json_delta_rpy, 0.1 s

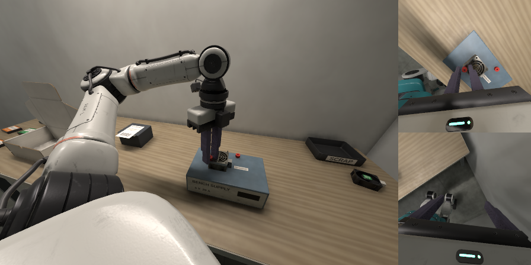R 397 -314 305, 0 0 -100, 0 -100 0, 128. L 336 312 127, 0 0 -100, 100 8 0, 25. Base. Head 54 30. Camera 122 73 400, 50 70 -50, 81 -58 0

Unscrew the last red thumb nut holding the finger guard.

{"left": {"position": {"x": 0.3, "y": -0.5, "z": 0.6}, "rotation": {"roll": 0.0, "pitch": -0.1, "yaw": -13.0}}}
